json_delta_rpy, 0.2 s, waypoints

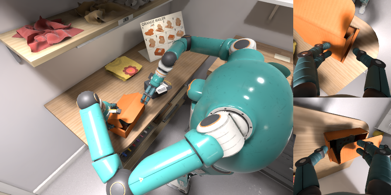R 381 59 946, 23 46 -86, -17 89 43, 73, tips 0 -46 145, 12 44 146, -12 45 147. L 460 249 934, -3 -36 -93, -36 87 -32, 55, tips 0 36 145, 12 -36 147, -12 -35 147. Base. Camera 118 538 1582, 32 -57 -76, -87 -50 2

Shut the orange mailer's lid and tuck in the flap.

{"right": {"position": {"x": 1.3, "y": 0.5, "z": -13.0}, "rotation": {"roll": 0.2, "pitch": 0.2, "yaw": 0.2}, "thumb": {"thumb_x": 0.0, "thumb_y": 0.6, "thumb_z": -0.5}, "index": {"index_x": 0.0, "index_y": 0.5, "index_z": 0.0}, "middle": {"middle_x": 0.0, "middle_y": 0.6, "middle_z": 0.0}}, "left": {"position": {"x": 0.4, "y": 0.7, "z": -0.2}, "rotation": {"roll": 0.2, "pitch": 0.0, "yaw": -0.2}, "thumb": {"thumb_x": 0.0, "thumb_y": 0.5, "thumb_z": 0.0}, "index": {"index_x": 0.0, "index_y": 1.4, "index_z": -0.3}, "middle": {"middle_x": 0.0, "middle_y": -0.6, "middle_z": 0.0}}, "base": {"forward": 0.1, "left": -0.1, "turn_left": 0.0}}
